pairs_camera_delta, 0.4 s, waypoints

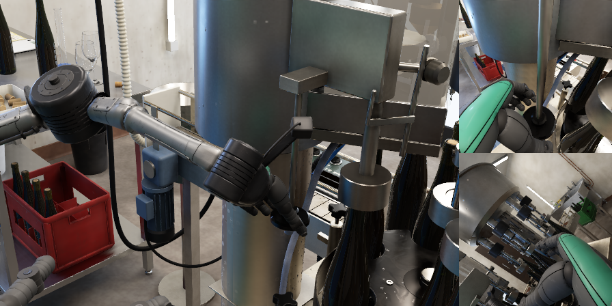R -102 105 432, 52 -43 74, 85 20 -48, 96, tips 15 -12 123, 21 106 124, 4 106 125, -13 107 122, -28 104 102. L 92 93 882, 55 64 53, 31 43 -85, 71, tips 15 -4 124, 21 -88 125, 3 -91 125, -13 -86 122, -28 -90 109. Camera 1680, 1 -89 -45

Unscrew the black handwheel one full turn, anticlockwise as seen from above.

R: position x=+0 y=+0 z=-1 | L: position x=+0 y=-1 z=-1 rotation rx=-0.6 ry=+16.1 rz=+8.1 grip=+3 thumb thumb_x=+0 thumb_y=+1 thumb_z=+0 index index_x=+0 index_y=-4 index_z=+0 middle middle_x=+1 middle_y=+0 middle_z=+0 ring ring_x=+0 ring_y=-5 ring_z=+0 little little_x=+0 little_y=-3 little_z=-1
